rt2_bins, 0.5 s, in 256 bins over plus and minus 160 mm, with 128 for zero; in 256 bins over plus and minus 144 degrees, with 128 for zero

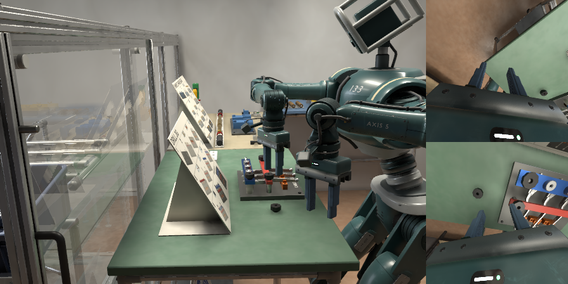R 358 48 114, 0 0 -100, 42 -91 0, 54. L 298 403 134, 0 0 -100, 63 -78 0, 46. Base. Camera 505 1224 493, 3 -97 -24, -100 -2 -4

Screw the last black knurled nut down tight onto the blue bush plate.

0 127 170 101 128 128 145 131 128 128 128 128 128 128 149 128 128 128
